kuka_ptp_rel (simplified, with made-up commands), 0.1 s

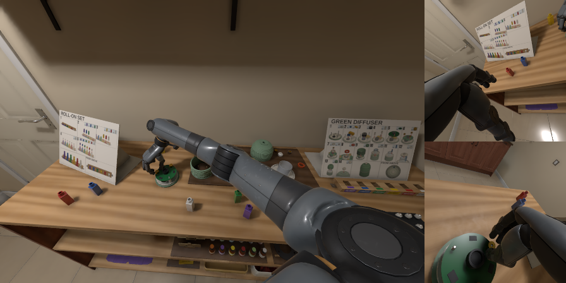R joints 70 13 -43 38 88 -77 -70, 668 8 69, -1 0 -100, -12 99 0, 19, tips 17 29 123, 25 65 125, 6 64 124, -13 40 67. L joints -6 57 37 135 67 -99 20, 427 428 292, -1 1 -100, -100 0 1, 96, tips 17 13 122, 29 -106 123, 6 -107 125, -18 -107 121. Torso joints 704. Base. Head -25 38. Camera 128 -36 612, 71 -33 -62, -43 -90 0

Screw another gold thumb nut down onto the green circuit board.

R: PTP_REL {A1 0.17, A2 -0.49, A3 0.03, A4 -1.17, A5 0.01, A6 0.20, A7 -0.71}
R: GRIP(19.3)
